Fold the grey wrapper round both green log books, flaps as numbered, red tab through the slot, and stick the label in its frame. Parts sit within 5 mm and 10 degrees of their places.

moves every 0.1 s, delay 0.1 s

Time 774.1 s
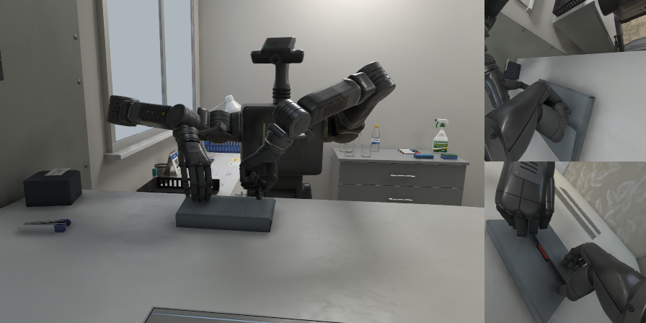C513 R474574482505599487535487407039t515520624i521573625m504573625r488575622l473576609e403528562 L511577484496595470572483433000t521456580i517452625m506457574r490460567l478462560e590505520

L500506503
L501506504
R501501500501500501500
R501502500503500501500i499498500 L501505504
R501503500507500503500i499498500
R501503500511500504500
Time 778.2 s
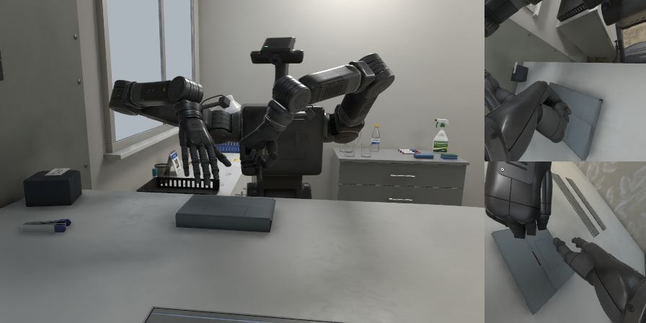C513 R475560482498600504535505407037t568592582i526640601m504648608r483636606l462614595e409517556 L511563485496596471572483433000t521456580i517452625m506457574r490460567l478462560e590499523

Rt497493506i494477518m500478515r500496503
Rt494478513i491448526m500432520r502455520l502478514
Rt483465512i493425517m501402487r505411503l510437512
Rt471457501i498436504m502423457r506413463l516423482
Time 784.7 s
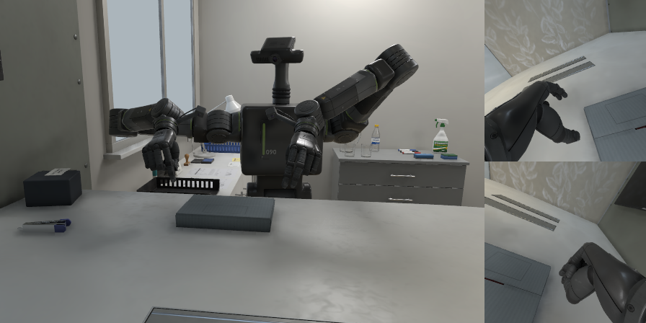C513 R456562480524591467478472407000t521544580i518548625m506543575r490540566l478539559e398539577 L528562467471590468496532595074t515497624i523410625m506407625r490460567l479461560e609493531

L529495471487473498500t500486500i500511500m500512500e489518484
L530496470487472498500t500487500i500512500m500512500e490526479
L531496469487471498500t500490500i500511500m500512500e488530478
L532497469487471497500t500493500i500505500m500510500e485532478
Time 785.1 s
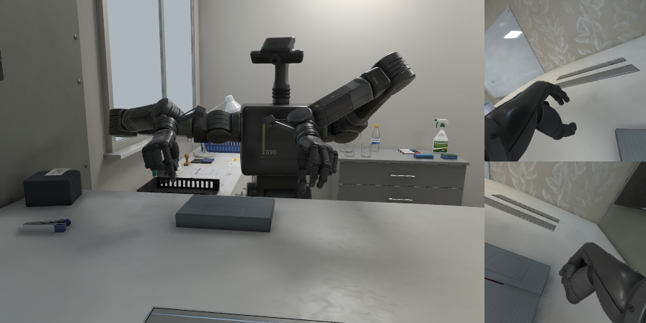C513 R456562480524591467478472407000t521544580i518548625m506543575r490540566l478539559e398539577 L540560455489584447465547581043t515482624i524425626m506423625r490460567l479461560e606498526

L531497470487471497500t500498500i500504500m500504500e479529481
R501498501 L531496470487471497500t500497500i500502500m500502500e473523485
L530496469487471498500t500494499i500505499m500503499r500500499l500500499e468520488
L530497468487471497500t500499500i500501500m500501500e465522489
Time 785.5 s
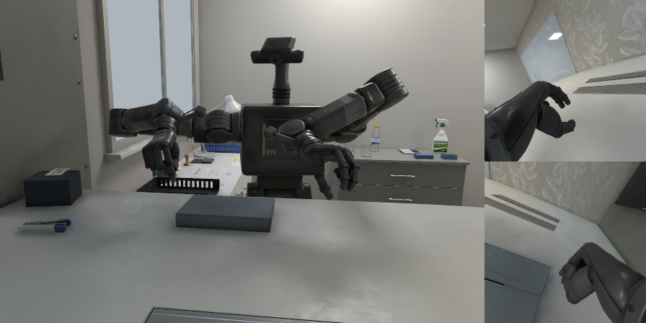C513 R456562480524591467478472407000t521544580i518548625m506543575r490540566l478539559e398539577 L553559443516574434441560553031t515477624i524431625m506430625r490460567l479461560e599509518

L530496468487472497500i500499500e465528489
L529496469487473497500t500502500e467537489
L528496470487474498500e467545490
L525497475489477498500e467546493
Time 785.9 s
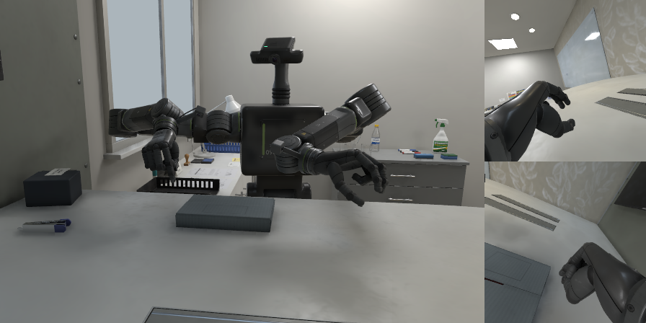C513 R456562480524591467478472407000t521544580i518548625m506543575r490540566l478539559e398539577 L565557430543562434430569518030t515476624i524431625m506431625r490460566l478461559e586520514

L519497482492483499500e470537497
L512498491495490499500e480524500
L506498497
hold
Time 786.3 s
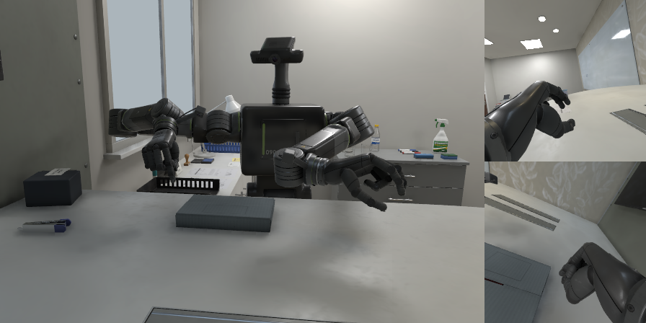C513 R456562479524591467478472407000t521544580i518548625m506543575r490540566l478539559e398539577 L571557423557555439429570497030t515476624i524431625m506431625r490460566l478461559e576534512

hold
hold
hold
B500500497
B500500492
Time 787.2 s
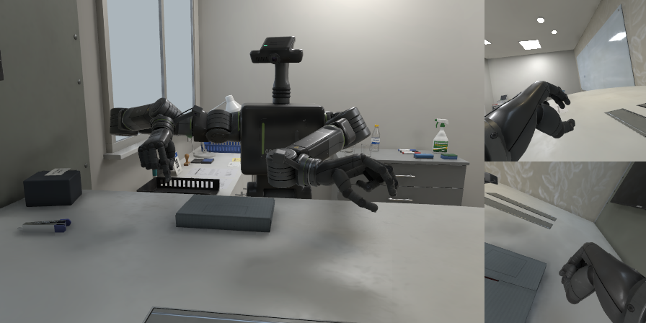C513 R452562483522591466474472408000t521544580i518548625m506543575r490540566l478539559e397539582 L564557422555554436429571500030t515476624i524431625m506431625r490460566l478461559e572535511

B500500456
B500500450
B500500444
B500500438
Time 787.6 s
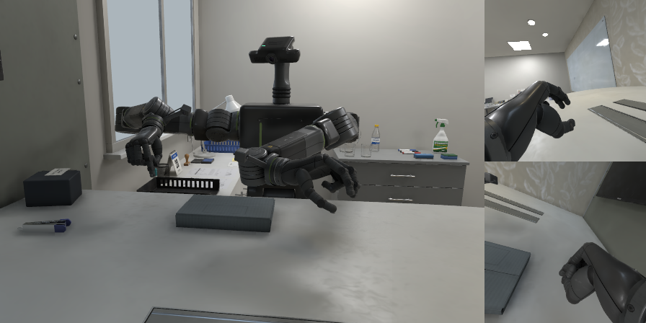C513 R439562494518591463463472411000t521544580i518548625m506543575r490540566l478539559e397539600 L543556419546554430430571508030t515476624i524431625m506431625r490460566l478461559e562535507

B500500433
B500500429
B500500425
B500500422
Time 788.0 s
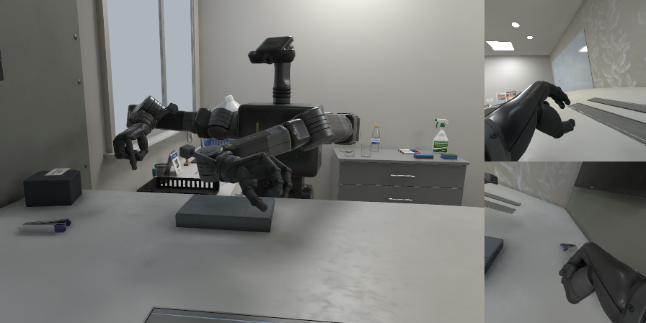C513 R421562514511591461447472420000t521544580i518548625m506543575r490540566l478539559e401539626 L510557421532554422433571522030t515476624i524431625m506431625r490460566l478461559e545535503

B500500417
B500500415
B500500413
B500500413
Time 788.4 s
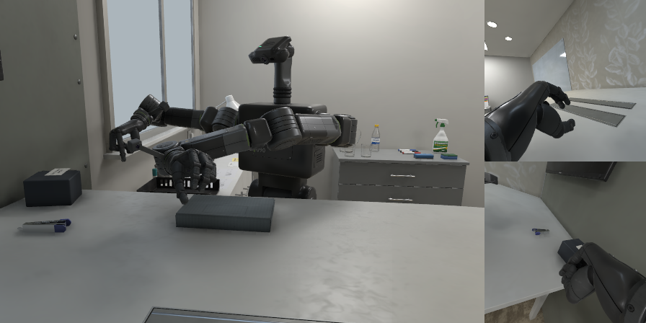C513 R406562543501591459430472435000t521544580i518548625m506543575r490540566l478539559e412539656 L470557432513554417440571537030t515476624i524431625m506431625r490460566l478461559e523535503

B499500414
B499500413
B500500414
B500500415
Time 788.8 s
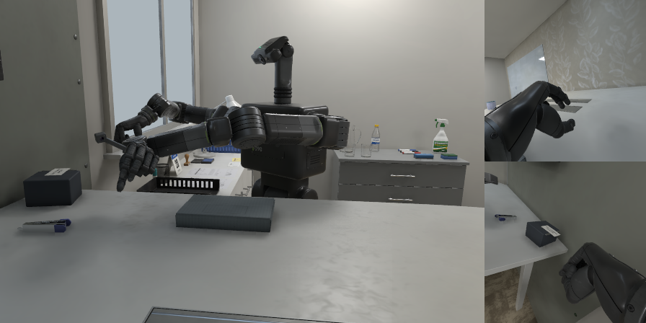C513 R398562578491591460415472455000t521544580i518548625m506543575r490540566l478539559e433539685 L431557454492554417451571551030t515476624i524431625m506431625r490460566l478461559e501535509

B500500418
B500500420
B500500424
B500500427
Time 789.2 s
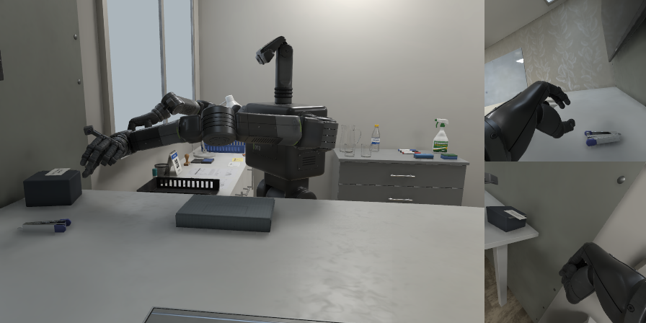C513 R398562611481591464407472477000t521544580i518548625m506543575r490540566l478539559e458539707 L401557483472554421465571561030t515476624i524431625m506431625r490460566l478461559e482535520

B500500430
B500500436
B500500442
B500500447
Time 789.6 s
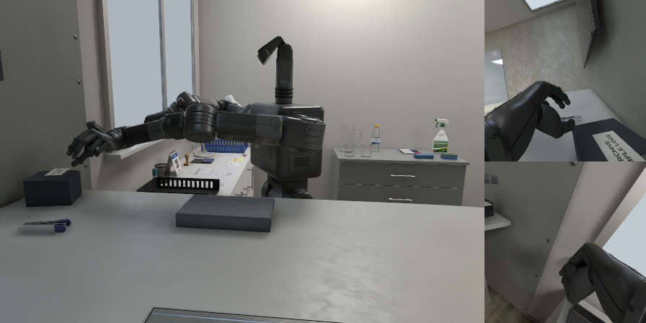C513 R405562639474591468404472496000t521544580i518548625m506543575r490540566l478539559e483539721 L381556513456554428478571567030t515476624i524431625m506431625r490460566l478461559e468535532

B500500453
B500500459
B500500467
B500500474
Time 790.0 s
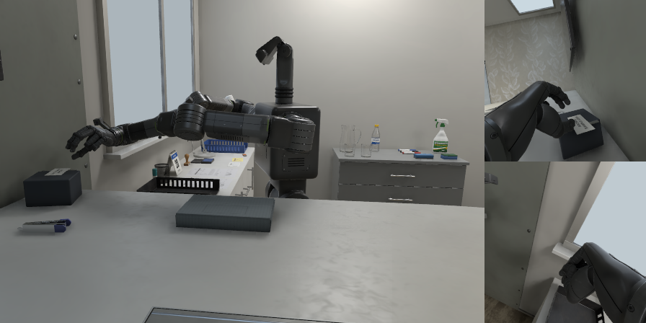C513 R413562657470591472405472510000t521544580i518548625m506543575r490540566l478539559e502539727 L371556535446554435488571570030t515476624i524431625m506431625r490460566l478461559e460535542

B500500480
B500500487
hold
hold
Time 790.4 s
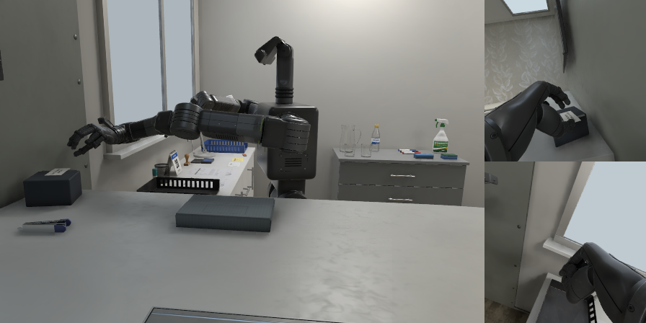C513 R417562664468591474405472516000t521544580i518548625m506543575r490540566l478539559e510539728 L368556546442554439492571570030t515476624i524431625m506431625r490460566l478461559e457535547

hold
L499504495 B500500500
L496510490e498514498
L490522480e497528496
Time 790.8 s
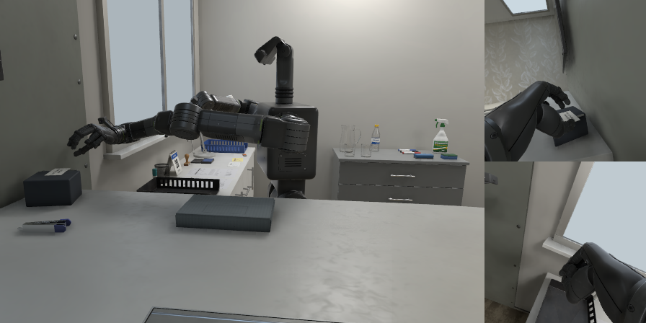C513 R417562664468591474405472516000t521544580i518548625m506543575r490540566l478539559e510539728 L368557545442554439492571570030t515476624i524431625m506431625r490460566l478461559e457535547

L487529472500499500500e498536496
L490524472e499530493
L497512477e499516486
L502503481e498506481
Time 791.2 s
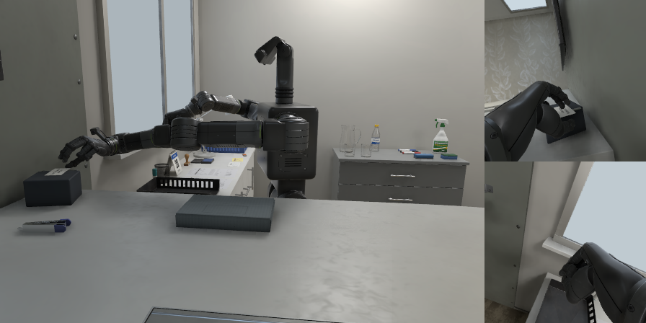C513 R417562664468591474405472516000t521544580i518548625m506543575r490540566l478539559e510539728 L363566537443555438492571570030t515476624i524431625m506431625r490460566l478461559e456546545

L504499483e499504480
L503499487e500505486
L502499491e500505492
hold
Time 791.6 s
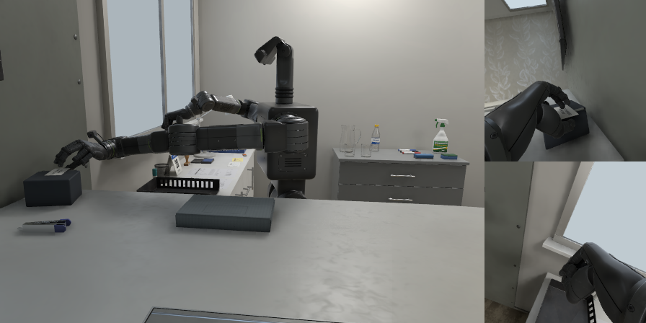C513 R417562664468591474405471516000t521544580i518548625m506543575r490540566l478539559e510539729 L363567531443554439492571570030t515476624i524431625m506431625r490460566l478461559e456548537

hold
L502499499
hold
hold
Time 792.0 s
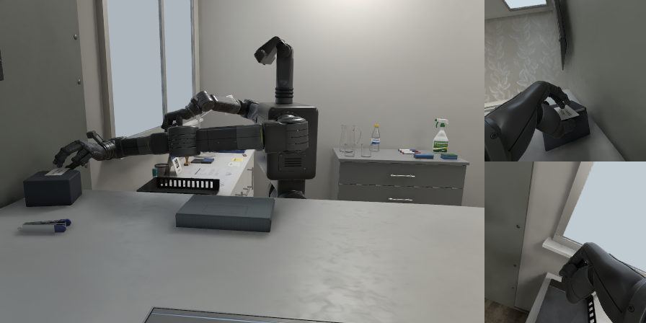C513 R417562664468591474405472516000t521544580i518548625m506543575r490540566l478539559e510539729 L363567530443554439492571570030t515476624i524431625m506431625r490460566l478461559e456549536

Lt500496500i500505500m500504500
L501497499
L502496499t500496500i500505500m500504500
L502495499t500497500i500505500m500504500
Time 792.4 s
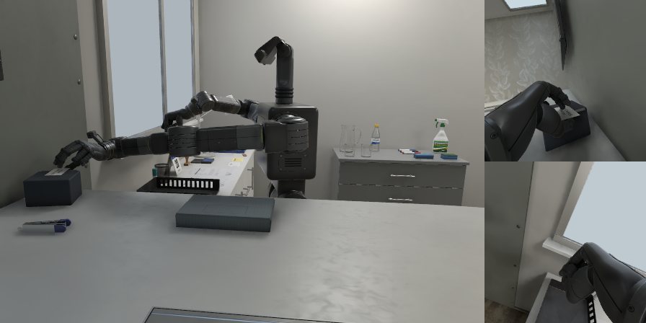C513 R417562664468591474405472516000t521544580i518548625m506543575r490540566l478539559e510539729 L364567530443554438492571570024t515473624i524434625m506434625r490460566l478461559e456549536

L503495498t500497500i500505500m500504500
L502495498t500497500i500505500m500504500
L502495499t500497500i500505500m500504500
L502495499t500497500i500505500m500504500
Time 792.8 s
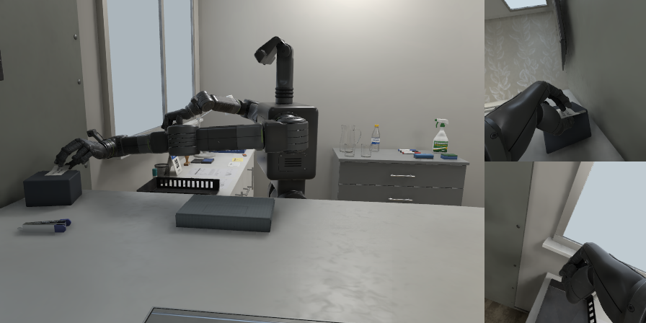C513 R417562664468591474405472516000t521544580i518548625m506543575r490540566l478539559e510539729 L364566530443554438492571570016t515470624i524440625m506439625r490460566l478461559e456548535

L502495500t500496500i500505500m500505500
Li500506500m500505500
Lt499496500i500505500m500505500
Lt499496500m500505500
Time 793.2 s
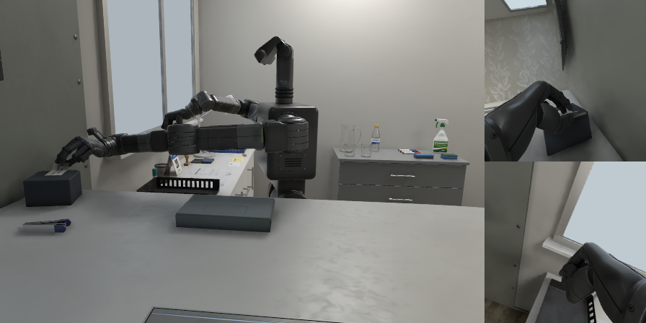C513 R417562664468591474405472516000t521544580i518548625m506543575r490540566l478539559e510539729 L364564530443554439492571570005t516466624i524446626m506444625r490460566l478461559e456547535

Lt500496500
Lt500496500
Lt500495500
Lt500499499i500502499
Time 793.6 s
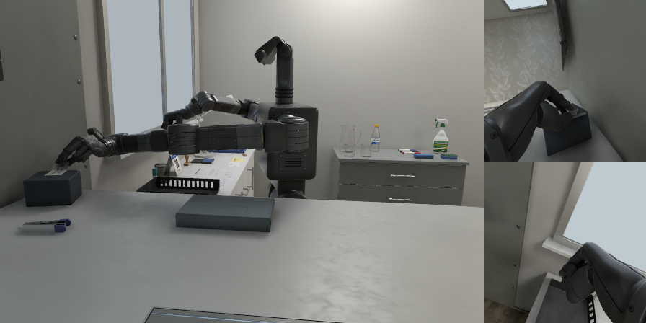C513 R417562664468591474405472516000t521544580i518548625m506543575r490540566l478539559e510539729 L364564530443554439492571570000t515463625i524449626m506448626r490460566l478461559e456547535

Lt502485494i497510496m500508496r500500499
Lt504471486i495516493m499514492r500500497l501500497
Lt506462478i494520490m498518488
Lr500500497
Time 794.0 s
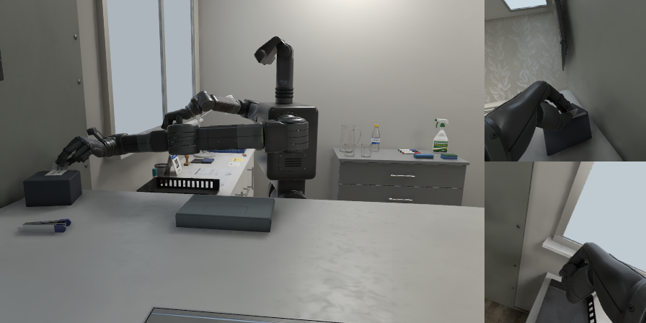C513 R417562664468591474405472516000t521544580i518548625m506543575r490540566l478539559e510539729 L364565530443554438492571570000t515461624i524451625m506450625r490460564l479461558e456547535

Lr500500497l501499498
L502499500t506464480l501499498
Lr500500497l500500498
Ll500500498
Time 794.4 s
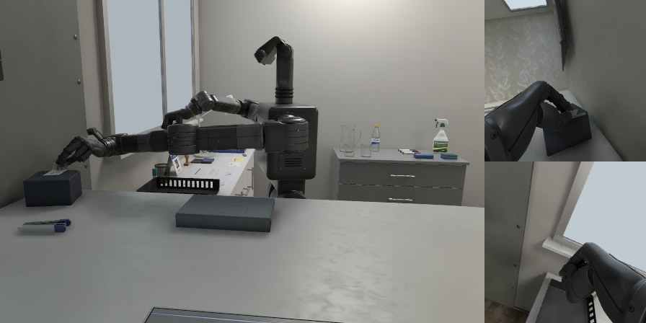C513 R417562664468591474405472516000t521544580i518548625m506543575r490540566l478539559e510539729 L364564530443554438492571570000t515460623i523451625m506450625r490460561l479460555e456547535

Lr500499497l500500498
hold
Ll500499498
L502497500
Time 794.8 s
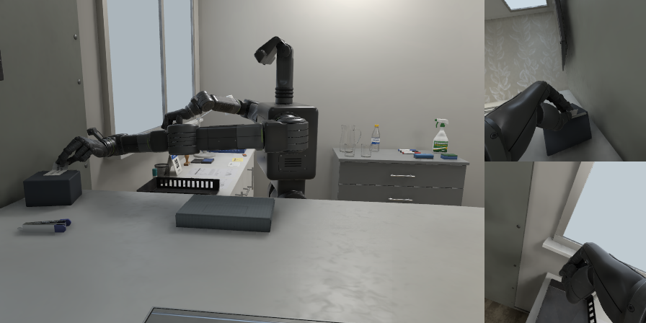C513 R417562664468591474405472516000t521544580i518548625m506543575r490540566l478539559e510539729 L364565530443554438492571570000t515460623i523451625m506450625r490459558l479460552e456547535

L502495500r500499499
L502490498
L502484496
L502479492r499499499l500499500
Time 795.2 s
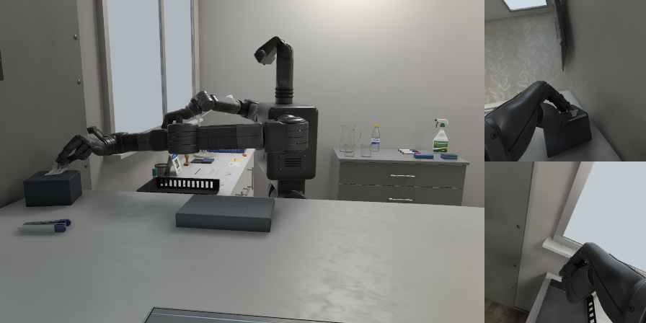C513 R417562664468591474405472516000t521544580i518548625m506543575r490540566l478539559e510539729 L364563530443554439492571570000t515460623i523451625m506450625r490459557l478459551e456546535

L503477489
L503477486
L503478484
L502480488
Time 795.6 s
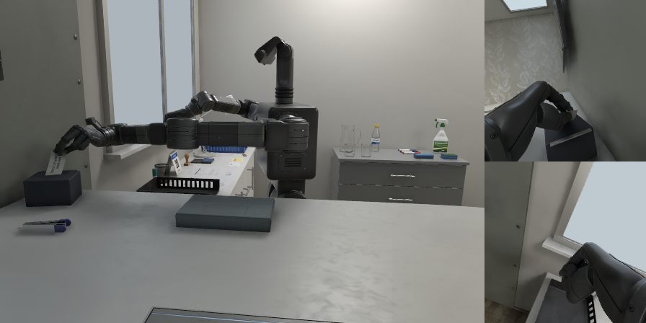C513 R417562664468591474405472516000t521544580i518548625m506543575r490540566l478539559e510539729 L365554526443554439492571570000t515460623i523451625m506450625r490458556l478458551e456542530

L502483493
L502488498
L502493499
hold
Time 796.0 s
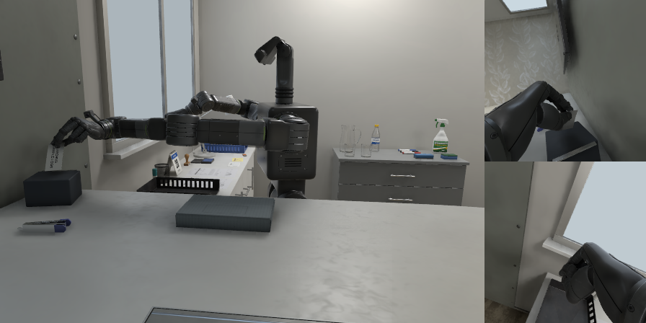C513 R417562664468591474405472516000t521544580i518548625m506543575r490540566l478539559e510539729 L365549524443554439492571570000t515460623i523451625m506450625r490458556l478458551e456539527

hold
hold
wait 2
B500500506
B500500516
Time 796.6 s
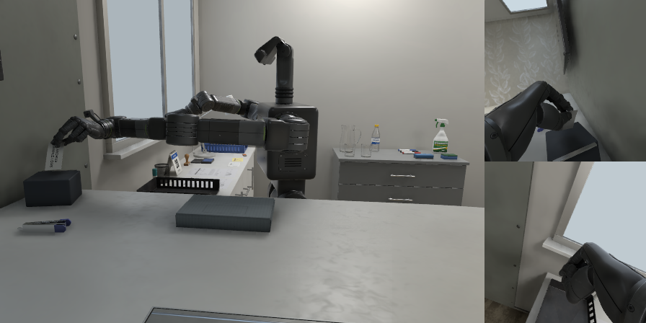C513 R417562664468591474405472516000t521544580i518548625m506543575r490540566l478539559e510539729 L365549524443554438492571570000t515460623i523451625m506450625r490458556l478458551e456539527

B500500529
B500500540
B500500551
B500500560
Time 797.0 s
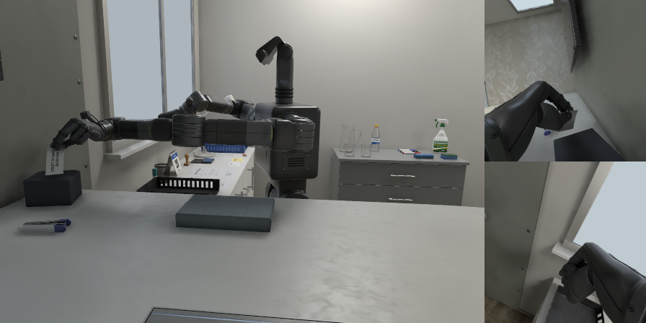C513 R411562653471591471404472507000t521544580i518548625m506543575r490540566l478539559e500539726 L372549508449554433485571569000t515460623i523451625m506450625r490458556l478458551e462539522

B500500569
B500500574
B500500578
B500500580
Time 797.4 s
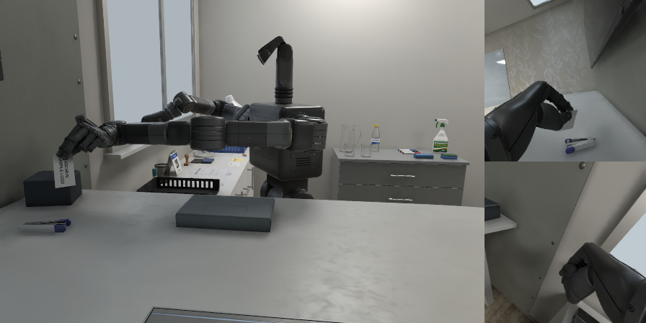C513 R401562627477591466405472487000t521544580i518548625m506543575r490540566l478539559e475539717 L393549477464554424472571565000t515460623i523451625m506450625r490458556l478458551e477539509

B500500581
B500500579
B500500576
B500500570
